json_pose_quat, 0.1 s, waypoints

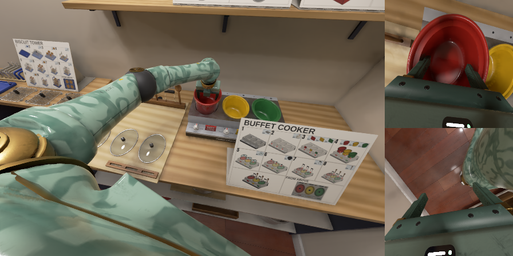R 84 -324 558, -26 0 -97, -1 100 0, 110. L 675 273 997, 36 12 -92, 32 -95 0, 84. Base. Head 30 50. Camera 105 39 1462, 56 32 -77, 50 -87 0
{"right": {"position": [0.084, -0.324, 0.558], "rotation": [0.129, 0.005, -0.992, 0.000], "gripper": 0.110}, "left": {"position": [0.675, 0.273, 0.997], "rotation": [0.031, -0.967, -0.162, -0.192], "gripper": 0.084}, "base": [0.000, 0.000, 0.000], "head": [0.525, 0.873]}

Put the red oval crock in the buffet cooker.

{"right": {"rotation": [0.130, 0.005, -0.992, 0.000]}, "left": {"position": [0.675, 0.273, 0.981], "rotation": [0.032, -0.967, -0.161, -0.193], "gripper": 0.098}, "head": [0.514, 0.871]}
